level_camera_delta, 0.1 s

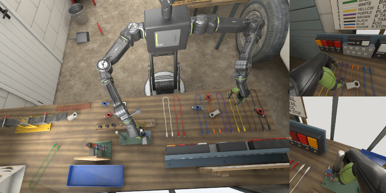R -121 1004 192, 44 90 3, 5 1 -100, 11, tips 15 30 124, 16 66 125, 7 45 63, -10 42 56, -22 42 51. L 454 952 371, -37 89 -28, -61 0 79, 24, tips 15 -20 124, 15 -74 125, 7 -43 74, -10 -41 65, -21 -40 59. Base. Camera 1167, -10 91 41, 99 11 0

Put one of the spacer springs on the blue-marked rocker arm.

R501511500500500500489t500502500i500498500m500500500r500501500l501499501 L500500500500500500501t500500500m500500500r500500500l500500500 B500500500
